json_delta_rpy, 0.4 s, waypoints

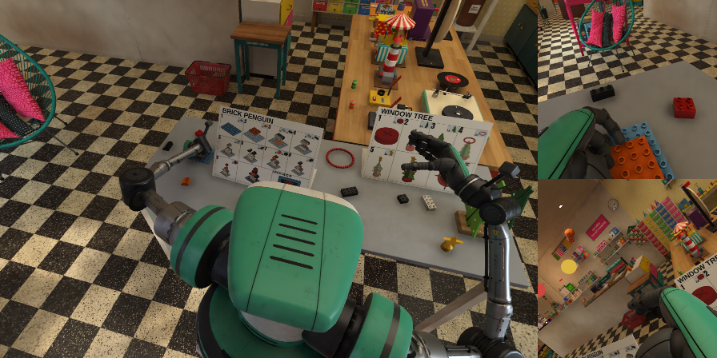R 492 -117 441, -9 99 -11, 99 11 9, 96, tips 15 -12 123, 21 106 124, 4 106 125, -13 107 122, -28 104 102. L 502 683 23, 50 12 -86, 24 -97 0, 35, tips 16 -12 113, 16 -81 113, 6 -43 68, -10 -41 60, -20 -37 56. Base. Camera -141 -93 929, 56 35 -75, 54 -84 1

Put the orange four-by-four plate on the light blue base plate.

{"right": {"position": {"x": 0.2, "y": -0.2, "z": -0.2}}, "left": {"position": {"x": -0.2, "y": 1.7, "z": -2.7}, "rotation": {"roll": -0.1, "pitch": 1.0, "yaw": 0.0}, "grip": 0.20, "thumb": {"thumb_x": 0.1, "thumb_y": -6.8, "thumb_z": -1.3}, "index": {"index_x": 0.6, "index_y": 6.9, "index_z": -1.1}, "middle": {"middle_x": 0.0, "middle_y": 0.0, "middle_z": 0.6}, "ring": {"ring_x": -0.2, "ring_y": -0.1, "ring_z": 0.0}, "little": {"little_x": 0.7, "little_y": 0.1, "little_z": 0.1}}, "base": {"forward": 0.2, "left": -0.1, "turn_left": 0.0}}
